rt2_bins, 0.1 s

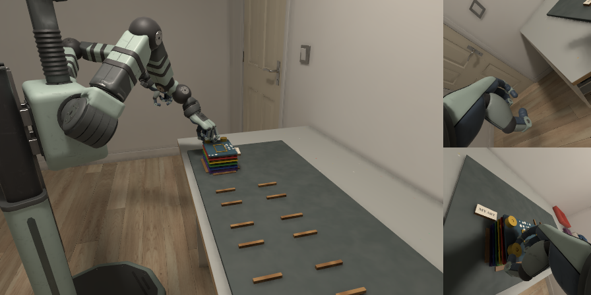R 474 -124 79, 0 0 -100, 38 -92 0, 10, tips 14 23 91, 16 54 92, 6 38 53, -8 37 46. L 500 279 136, 1 0 -100, -99 17 -1, 15, tips 14 -20 91, 14 -59 92, 5 -36 62, -8 -34 55. Base. Camera -69 -931 469, 55 74 -39, 79 -61 -2

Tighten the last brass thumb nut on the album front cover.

0 128 128 128 128 127 112 255 128 128 128 128 128 128 128 128 128 128 128 128 128 128 128 128 128 128 206 128 128 128 128 128 128 128 128 128 128 128 128 128 128 128
